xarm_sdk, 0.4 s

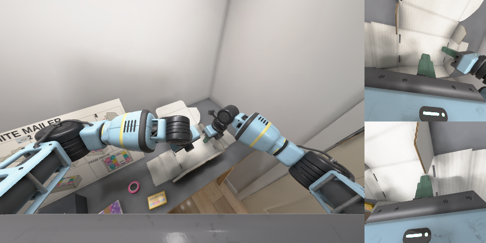R 538 -127 17, 2 31 -95, 52 -82 -26, 0. L 459 -25 106, 37 -17 -91, 40 -86 32, 0. Base. Head 0 47. Camera 164 0 568, 68 0 -73, 0 -100 0
right.set_servo_cartesian([537.8, -127.5, 16.5, -164.8, -10.5, 29.6])
right.set_gripper_position(0)
left.set_servo_cartesian([459.1, -24.6, 106.3, 160.4, -14.5, 29.9])
left.set_gripper_position(0)
base.move(0.0, 0.0, 0.0)
head.move(0.0, 47.1)

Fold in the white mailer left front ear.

right.set_servo_cartesian([535.9, -126.4, 8.6, -164.6, -10.3, 29.6])
left.set_servo_cartesian([359.7, -25.8, 107.7, 165.0, -17.7, 30.0])
base.move(0.1, 0.1, 0.0)
